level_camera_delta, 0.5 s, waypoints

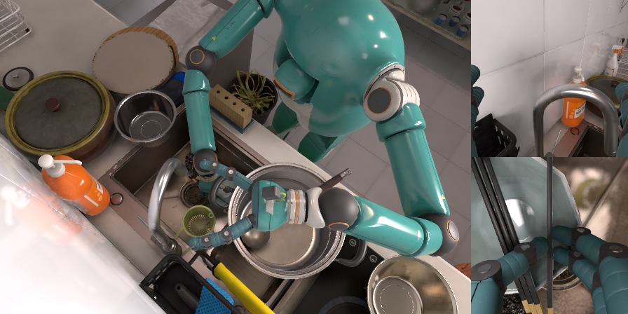R -37 1134 389, 8 99 -9, -53 -3 -85, 1, tips 0 -9 146, 12 10 147, -12 8 147. L -36 577 180, -100 7 6, 6 3 100, 126, tips 0 75 145, 12 -74 147, -12 -74 147. Base. Camera 1228, 3 91 42, 100 -4 0

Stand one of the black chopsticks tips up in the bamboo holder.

R500485501500500500499t500511495i500491496m500489496 L500500500 B500500500
